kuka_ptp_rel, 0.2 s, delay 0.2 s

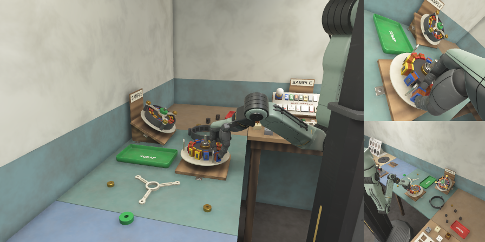R joints -102 -6 128 -47 -106 61, 156 371 98, 14 6 -99, 93 35 15, 8, tips 20 37 149, 21 73 150, 9 54 76, -13 52 67. Torso joints 654. Base. Camera -690 608 512, 94 -11 -32, -12 -99 0

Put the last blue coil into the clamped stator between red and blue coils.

PTP_REL {A1 0.82, A2 0.13, A3 -0.13, A4 0.29, A5 0.50, A6 -0.51}
GRIP(0.0)
